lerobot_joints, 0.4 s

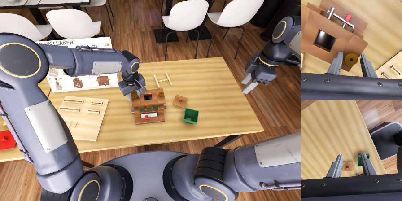R joints -53 -1 -75 98 -21 76 95, 343 -419 298, -1 0 -100, -92 39 1, 40. L joints -16 41 15 98 -33 57 75, 442 29 151, 0 0 -100, -43 90 0, 40. Torso joints 493. Base. Camera 41 -9 732, 53 -6 -84, -11 -99 0
{"right_j1.pos": -52.9, "right_j2.pos": -1.5, "right_j3.pos": -74.9, "right_j4.pos": 97.6, "right_j5.pos": -20.6, "right_j6.pos": 76.2, "right_j7.pos": 94.9, "right_grip.pos": 36, "left_j1.pos": -16.0, "left_j2.pos": 40.8, "left_j3.pos": 14.7, "left_j4.pos": 98.1, "left_j5.pos": -32.7, "left_j6.pos": 56.7, "left_j7.pos": 75.2, "left_grip.pos": 36, "t1.pos": 492.6, "forward.pos": 0.0, "left.pos": 0.0, "turn_left.pos": 0.0}

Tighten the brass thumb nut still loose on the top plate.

{"right_j1.pos": -52.8, "right_j2.pos": -1.4, "right_j3.pos": -75.0, "right_j4.pos": 97.7, "right_j5.pos": -20.5, "right_j6.pos": 76.0, "right_j7.pos": 94.7, "right_grip.pos": 36, "left_j1.pos": -21.6, "left_j2.pos": 39.2, "left_j3.pos": 7.6, "left_j4.pos": 97.7, "left_j5.pos": -27.2, "left_j6.pos": 56.2, "left_j7.pos": 107.6, "left_grip.pos": 36, "t1.pos": 493.4, "forward.pos": 0.0, "left.pos": 0.0, "turn_left.pos": 0.0}
